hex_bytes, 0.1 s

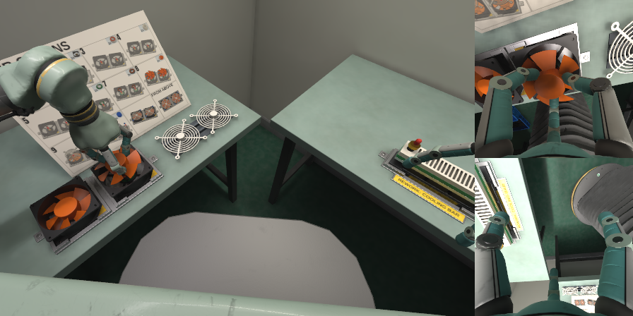R 377 347 170, 0 100 0, -99 0 -15, 142, tips 0 -82 147, 71 41 147, -71 41 147. L -301 460 321, 0 100 0, 50 0 87, 45, tips 0 23 145, 31 -17 146, -29 -16 146. Base. Camera 542, 0 82 58, 100 0 0

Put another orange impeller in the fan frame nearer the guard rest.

80080080080080080000080080080080080080080080080080280582281D830839CA4800800800800800800800800800800800800
